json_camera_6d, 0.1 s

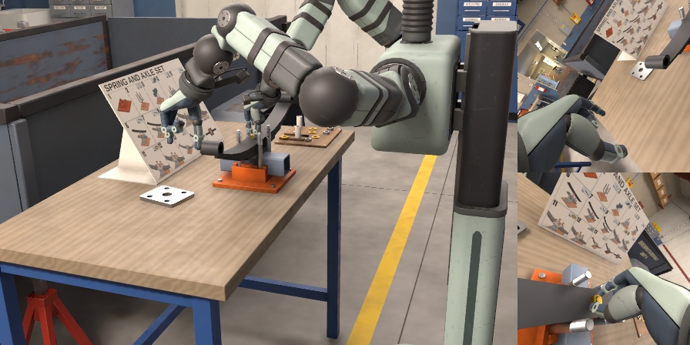R -13 -102 1640, 1 93 36, -48 -31 82, 5, tips 13 27 105, 14 51 105, 5 38 53, -8 36 47. L -145 -61 1210, 2 94 34, 81 18 -56, 39, tips 12 -4 104, 12 -75 106, 5 -36 62, -8 -33 55. Base. Camera 1388, -3 -94 -34
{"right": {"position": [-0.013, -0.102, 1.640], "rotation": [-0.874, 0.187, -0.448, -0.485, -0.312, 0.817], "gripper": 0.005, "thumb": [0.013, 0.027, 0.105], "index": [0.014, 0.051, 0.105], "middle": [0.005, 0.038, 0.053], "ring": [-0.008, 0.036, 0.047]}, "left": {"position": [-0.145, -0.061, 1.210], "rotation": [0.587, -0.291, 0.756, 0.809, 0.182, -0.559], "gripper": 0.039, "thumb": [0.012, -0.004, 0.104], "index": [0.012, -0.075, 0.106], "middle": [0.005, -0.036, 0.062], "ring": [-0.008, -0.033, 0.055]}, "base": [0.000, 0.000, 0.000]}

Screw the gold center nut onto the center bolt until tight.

{"right": {"position": [-0.014, -0.102, 1.639], "rotation": [-0.874, 0.191, -0.447, -0.485, -0.310, 0.817], "gripper": 0.000, "thumb": [0.017, 0.042, 0.100], "index": [0.015, 0.039, 0.101], "middle": [0.005, 0.038, 0.053], "ring": [-0.008, 0.036, 0.047]}, "left": {"position": [-0.146, -0.061, 1.210], "rotation": [0.587, -0.290, 0.756, 0.809, 0.182, -0.558], "gripper": 0.039, "thumb": [0.012, -0.004, 0.104], "index": [0.012, -0.075, 0.106], "middle": [0.005, -0.036, 0.063], "ring": [-0.008, -0.033, 0.055]}, "base": [0.000, 0.000, 0.000]}
